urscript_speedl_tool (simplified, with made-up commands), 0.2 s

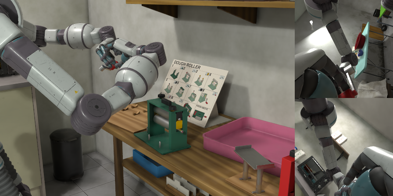R -166 288 1652, -51 56 65, -61 -77 18, 33, tips 21 21 153, 21 95 154, 9 54 93. L -174 333 1732, 49 66 -57, 43 38 82, 18, tips 22 -38 153, 30 -76 154, 6 -77 154. Camera 1433, 0 28 96, 100 1 0

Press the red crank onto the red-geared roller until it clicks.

right: speedl(in_tool([0.000, 0.000, 0.000, 0.00, 0.00, 0.00]), a=5)
right: rq_move(183)
right: set_thumb([0.000, 0.000, 0.000])
right: set_index([0.000, 0.000, 0.000])
right: set_middle([0.000, 0.000, 0.000])
left: speedl(in_tool([0.000, 0.002, 0.003, 0.00, 0.00, 0.00]), a=5)
left: rq_move(249)
left: set_thumb([0.000, 0.000, 0.000])
left: set_index([0.000, 0.000, 0.000])
left: set_middle([0.000, 0.000, 0.000])
